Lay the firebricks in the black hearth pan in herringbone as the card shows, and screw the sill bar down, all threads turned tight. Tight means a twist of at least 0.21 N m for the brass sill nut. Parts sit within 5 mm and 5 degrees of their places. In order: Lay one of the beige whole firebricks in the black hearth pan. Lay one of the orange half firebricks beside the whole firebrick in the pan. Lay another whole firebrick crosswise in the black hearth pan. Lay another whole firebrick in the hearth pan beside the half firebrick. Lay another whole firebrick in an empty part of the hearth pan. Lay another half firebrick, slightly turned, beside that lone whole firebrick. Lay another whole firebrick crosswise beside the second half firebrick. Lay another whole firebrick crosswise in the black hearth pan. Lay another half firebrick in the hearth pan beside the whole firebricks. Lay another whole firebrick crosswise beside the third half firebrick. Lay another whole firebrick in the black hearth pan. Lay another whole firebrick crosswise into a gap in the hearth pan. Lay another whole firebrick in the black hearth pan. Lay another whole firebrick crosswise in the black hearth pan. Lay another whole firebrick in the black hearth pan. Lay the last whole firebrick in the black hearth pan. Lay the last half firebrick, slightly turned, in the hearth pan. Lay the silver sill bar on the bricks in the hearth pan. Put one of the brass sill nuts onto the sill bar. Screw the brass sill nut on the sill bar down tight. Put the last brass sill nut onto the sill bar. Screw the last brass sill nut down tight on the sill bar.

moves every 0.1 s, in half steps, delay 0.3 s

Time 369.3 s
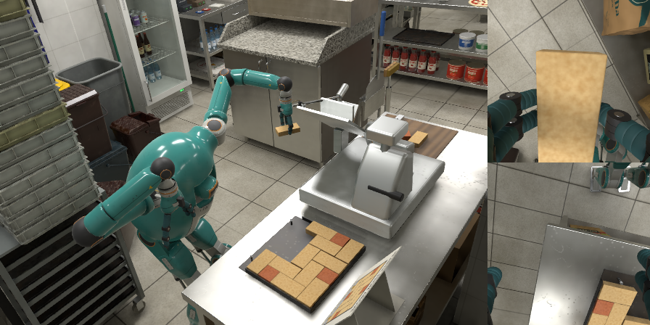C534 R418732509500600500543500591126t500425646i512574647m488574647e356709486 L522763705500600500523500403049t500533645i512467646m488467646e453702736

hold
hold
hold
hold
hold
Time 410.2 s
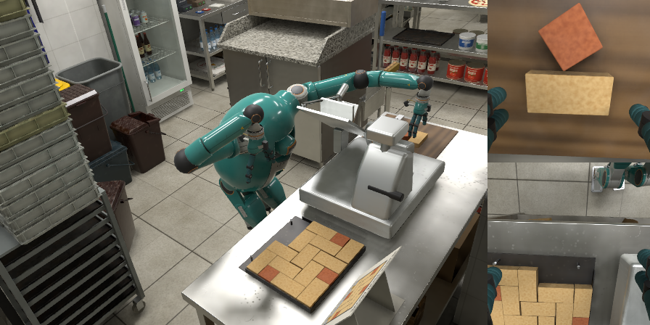C534 R488732581500600501560500580126t500425646i512574647m488574647e423709572 L680780699500600500568500574119t500569646i512432647m488433647e619726741

L500522500
L500510500t500496500i500504500m500504500
L500504500t500495500i500505500m500505500
L500504500t500492500i500505500m500505500
Lt500497500i500501500m500499500
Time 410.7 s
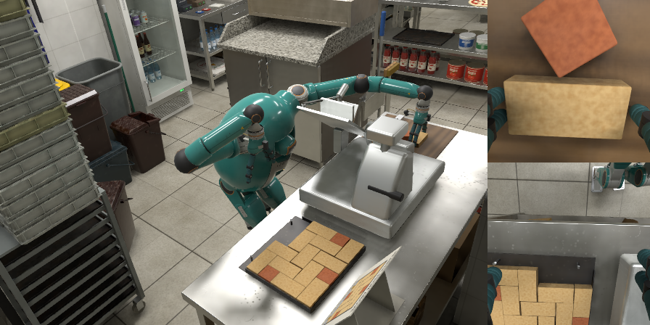C534 R488732582500600501560500580126t500425646i512574647m488574647e423709572 L681790699500600500567500574119t500568646i512433647m488433647e619730740

Li500499500m500499500
Lt500499501i500505501m500506501
Lt500486502i500515502m500515502
Lt500475502i500524502m500524502
L500496500t500471501i500524502m500524502
L500478500t500470500i500524501m500524501
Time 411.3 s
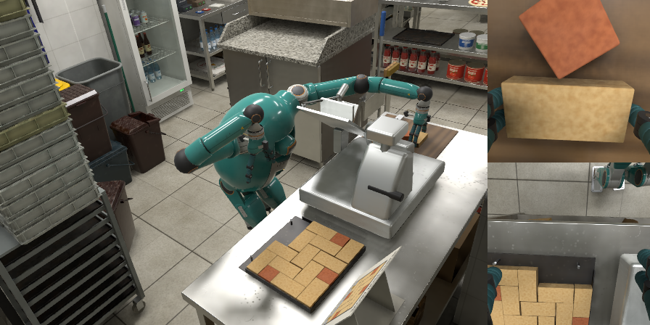C534 R488732581500600501560500580126t500425646i512574647m488574647e423709572 L681791699500600500567500574107t500562646i512438647m488438647e619730740

L496454502t500469500
L479438515
L460434532m500524501
L435442554
L414452569500502500500
